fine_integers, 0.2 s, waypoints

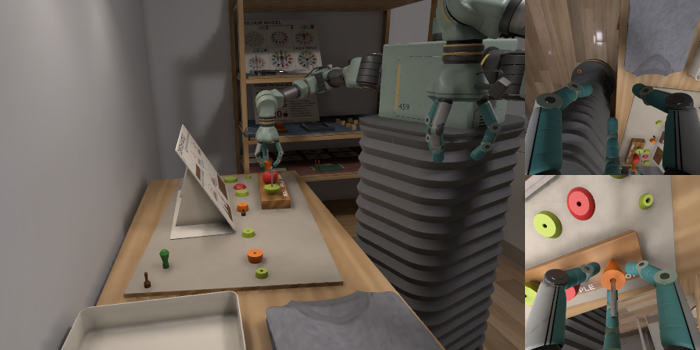R 228 -579 906, 0 0 -100, -97 -23 0, 42, tips 0 -29 147, 25 15 147, -25 14 147. L 347 260 1141, 0 0 -100, 98 17 0, 66, tips 0 41 146, 36 -21 146, -35 -20 146. Base. Camera 948 644 1306, -47 -83 -30, -87 50 -3
22817,-57928,90619,24586,-19551,36,4240,0,-2906,14651,2541,1469,14673,-2545,1430,14684,34653,25980,114105,20189,24064,28,6585,0,4088,14630,3558,-2064,14633,-3541,-2022,14613,0,0,0

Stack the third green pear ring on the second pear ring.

22809,-57909,90961,24585,-19552,31,4268,0,-2924,14648,2545,1457,14672,-2508,1396,14685,34671,25979,114100,20184,24058,17,6593,0,4097,14629,3517,-2063,14637,-3525,-1972,14615,1,2,4
